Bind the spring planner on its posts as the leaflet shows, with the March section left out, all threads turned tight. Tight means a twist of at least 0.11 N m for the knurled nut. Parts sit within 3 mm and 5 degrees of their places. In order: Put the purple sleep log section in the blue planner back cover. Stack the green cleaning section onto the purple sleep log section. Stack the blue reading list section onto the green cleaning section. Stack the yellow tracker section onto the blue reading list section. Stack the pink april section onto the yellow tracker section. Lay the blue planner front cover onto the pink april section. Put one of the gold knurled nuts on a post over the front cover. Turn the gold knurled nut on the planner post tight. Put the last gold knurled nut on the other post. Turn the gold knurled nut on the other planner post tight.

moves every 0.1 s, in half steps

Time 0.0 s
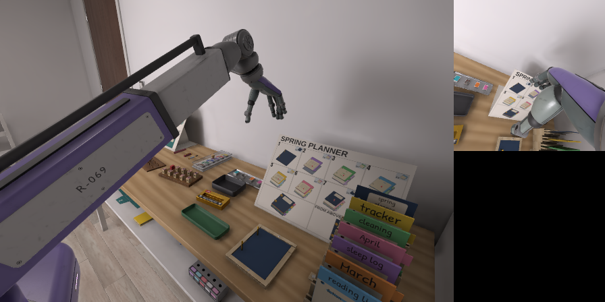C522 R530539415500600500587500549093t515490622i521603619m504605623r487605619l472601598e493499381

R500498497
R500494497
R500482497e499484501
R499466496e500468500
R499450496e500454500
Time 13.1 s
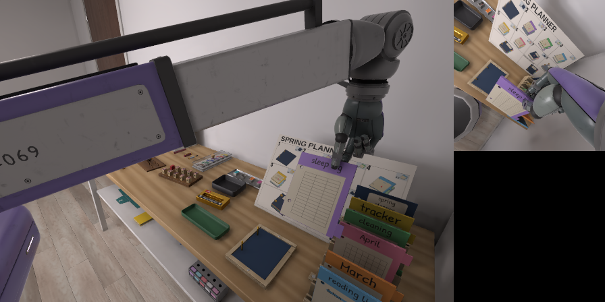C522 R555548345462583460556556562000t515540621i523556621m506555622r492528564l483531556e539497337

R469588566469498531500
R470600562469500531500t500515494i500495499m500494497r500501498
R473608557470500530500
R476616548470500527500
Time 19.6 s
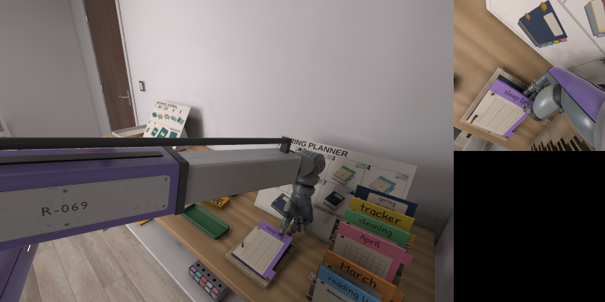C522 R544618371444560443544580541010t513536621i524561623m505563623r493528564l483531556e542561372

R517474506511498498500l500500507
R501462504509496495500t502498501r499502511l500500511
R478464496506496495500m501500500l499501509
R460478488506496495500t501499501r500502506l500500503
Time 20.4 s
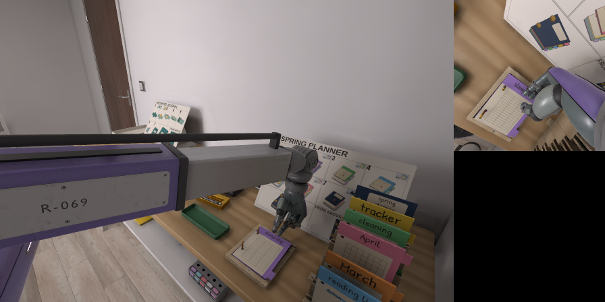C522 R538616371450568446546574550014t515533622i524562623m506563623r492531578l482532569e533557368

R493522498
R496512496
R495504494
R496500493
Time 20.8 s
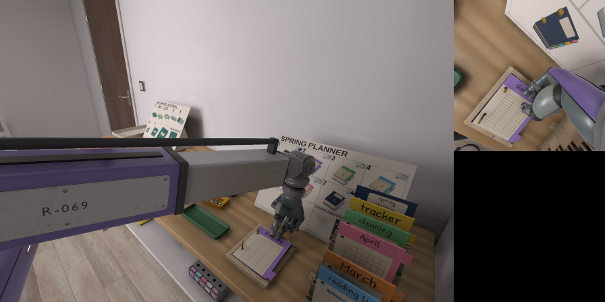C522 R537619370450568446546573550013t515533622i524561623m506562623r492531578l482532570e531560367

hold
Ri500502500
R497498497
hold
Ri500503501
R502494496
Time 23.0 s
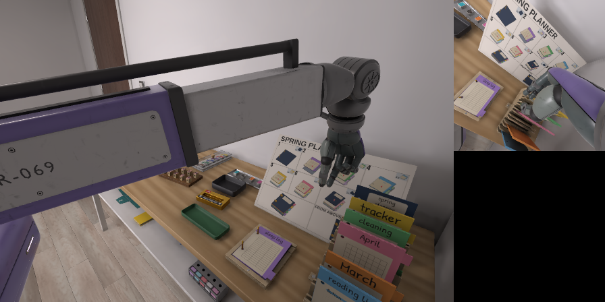C522 R559561352477595476565533568015t515532622i524563623m506563623r492531578l482532570e532509335

R560468429531500469500
R557480429531500469500
R554492432531500469500
R551502437530500470500
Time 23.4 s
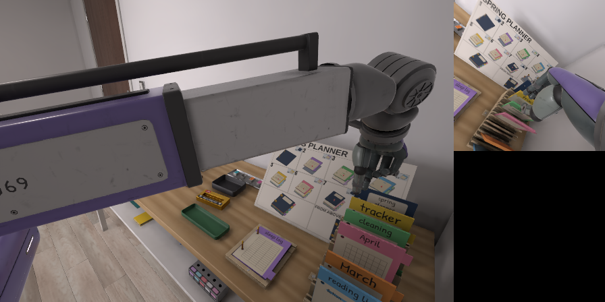C522 R571558340497600496569505572016t515532622i524563623m506563623r492531578l482532570e532509315

R548510443531500472500
R541516450531498472500
R532520458528498472500
R521524467522500477500
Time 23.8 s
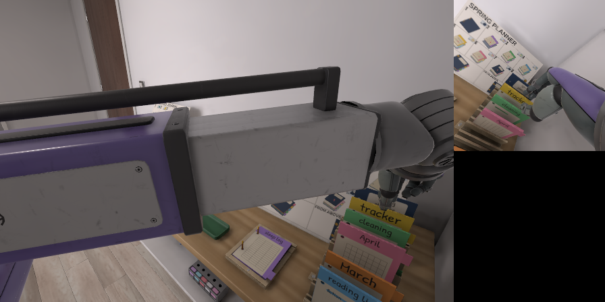C522 R579561332515598515567479572016t515532622i524563623m506563623r492531578l482532570e531518300

R514526477518502484500
R508522488510502491500
R505514493
hold
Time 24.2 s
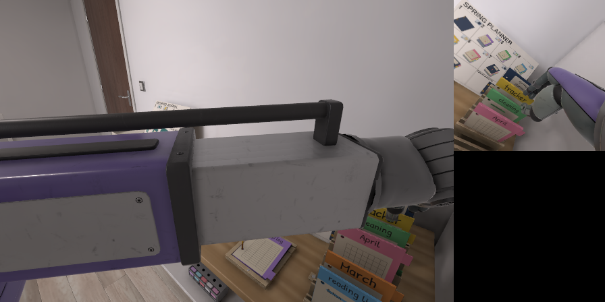C522 R581565330520596521566471569016t515532622i524563623m506563623r492531578l482532570e530525295

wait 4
R497498500
hold
hold
hold
R500514500501498499500
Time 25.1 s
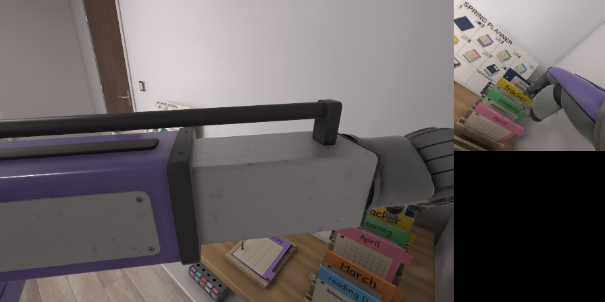C522 R581565330520596521566471569016t515532622i524563623m506563623r492531578l482532570e530525295

R500530500
R500546500
R500550500
R500542500
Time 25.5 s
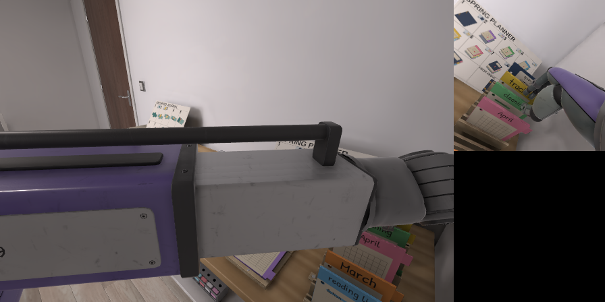C522 R581572330520595522565470570016t515532622i524563623m506563623r492531578l482532570e530532295

R500532500
R497516500
hold
hold
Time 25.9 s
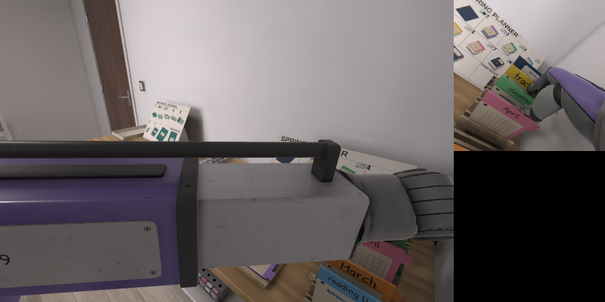C522 R581576330520595522565470570016t515532622i524563623m506563623r492531578l482532570e530536295

Rt500502500i500497500m500499500
Rt500505500i500494499m500495500
Rt500505500
Rt500505500i500495499m500495500
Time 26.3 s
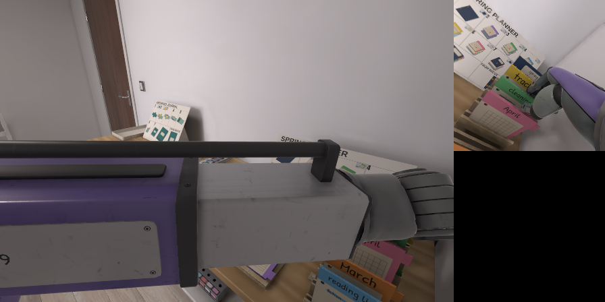C522 R581576330520595522565470570006t515536622i524557622m506559623r492531578l482532570e530536295

Rt500504500i500496499m500495500
Rt500500499i500498500m500495500
Rt500500499i500501500m500495500
Rt501504499i500499500m500499500
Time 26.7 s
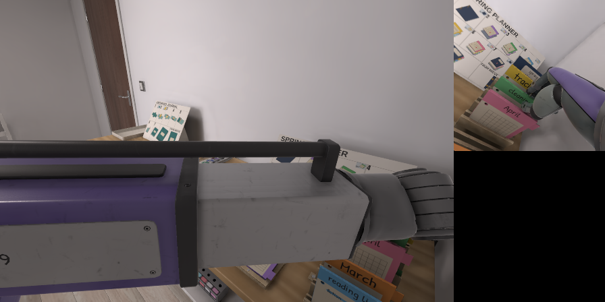C522 R581576330520595522565470570004t515536622i524556622m506554623r492531578l482532570e530536295

Rt501512497i499496499m500497498r500499498l501500499
Rt502518494i498492498m499495497r500499496l501499496
Rt502518492i498492497m499492495l502499496
Rt502517493i498491497m499491496r500499496l502499496
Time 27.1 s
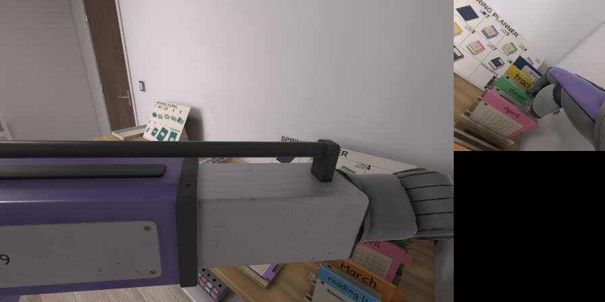C522 R581576330520596521565470570001t515539622i523556621m506555623r492530575l483531566e530536295

Rr500499496l502500496
Rr500499496l501499496
Rr500499496l501499496
Rr500499496l500499496
hold
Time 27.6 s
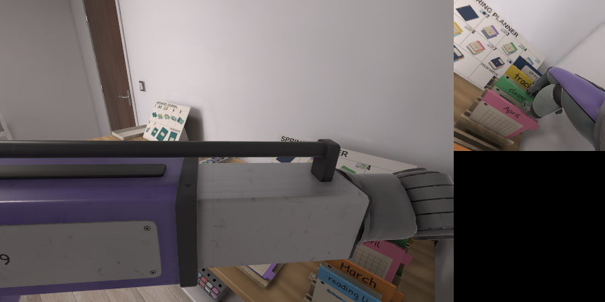C522 R581576330520596521565470570001t515539622i523555621m506555623r492529570l484530560e530536295

R500488500500500500500r500499496
R500470500497500503500r500499496l500501499
R500444500494500505500
R500418500493500507500
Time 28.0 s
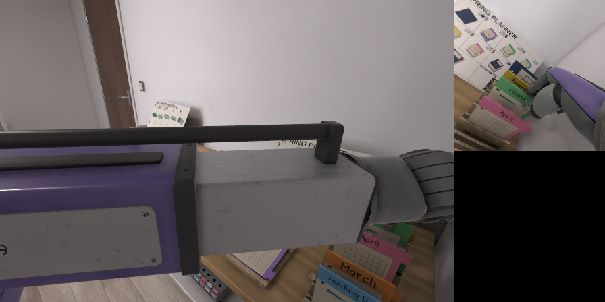C522 R581570330518597519566474570001t515539622i523555621m506555623r492528567l483530558e531531296

R500398500488500511500t502516493m499492495r500500497l500501499
R501386501485500513500
R498380504482500516500
R494380508485500516500
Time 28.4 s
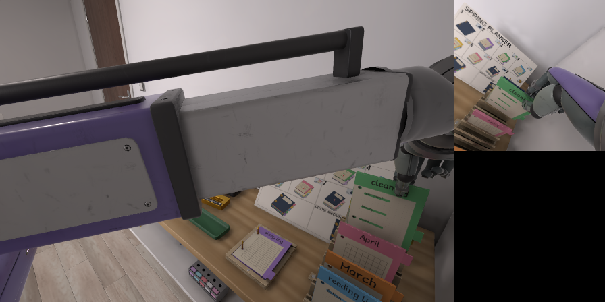C522 R581549330509599509568487572000t515539622i523555621m506554622r492528565l483531557e535510299

R487392515482500519500
R480414523478500523500i499493498m500493497r500501498
R476440530472498526500
R469462537469498528500
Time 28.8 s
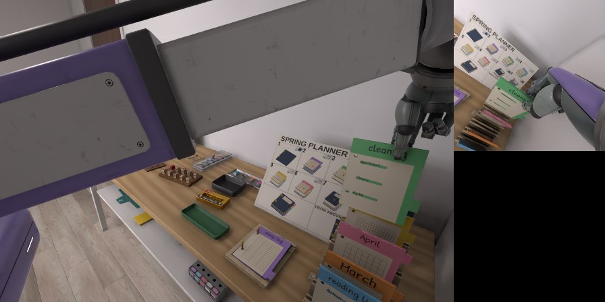C522 R577534335495600494568508573000t515539622i523554621m506554622r492529564l483531556e539490308

R464484541469498528500
R461500543470498530500
R458516546470498530500
R455532549470498530500
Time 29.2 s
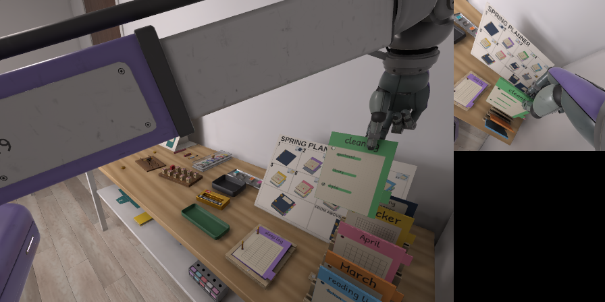C522 R569535342476594475563534569000t515539622i523554621m507554622r492529564l483531556e542485324

R452548552470498530500
R452560552470498530500
R452572549469500528500
R452582549470500527500
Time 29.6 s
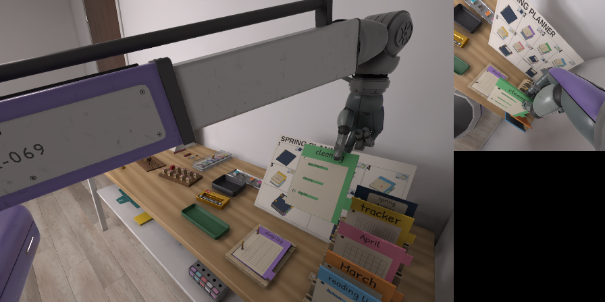C522 R559547351460581457554559560000t515539622i523554621m507554622r492529564l483531556e544493341

R455592546470498527500
R460598545472498528500
R463604539472498528500
R466610537473500527500
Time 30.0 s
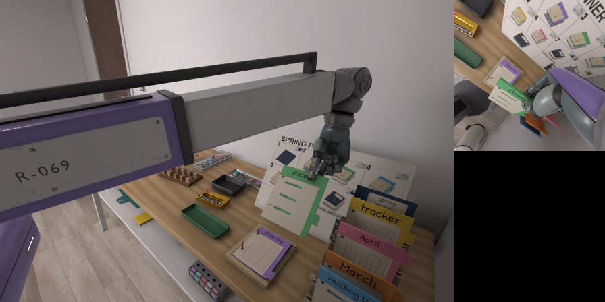C522 R551565359447563443541578548000t515539622i523554621m507554622r492529564l483531556e547512358

R470612530475500526500
R475616526475500523500
R482610519479498519500
R485604513485498513500
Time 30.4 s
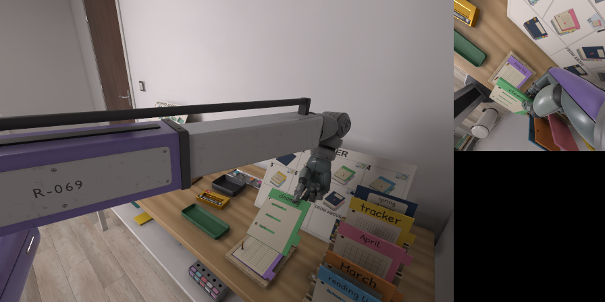C522 R547587364439544434528590535000t515539622i523554621m507554622r492529564l483531556e550536371

R491586508492500510500
R494564503
R499540499
R499520499500500500500
